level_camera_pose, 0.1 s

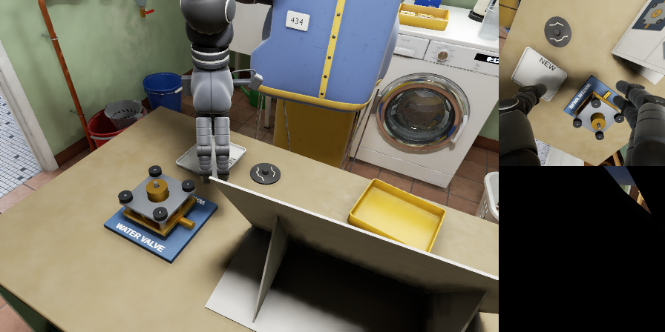R -55 413 518, 0 100 0, 7 0 -100, 122, tips 0 -75 177, 15 70 178, -15 70 178. Camera 552, 2 66 75, 100 -3 0
R486603379500600500507500400122t500500500i500500500m500500500

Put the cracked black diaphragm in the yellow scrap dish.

R493603385501600501522501402107t500506500i500488500m500489500
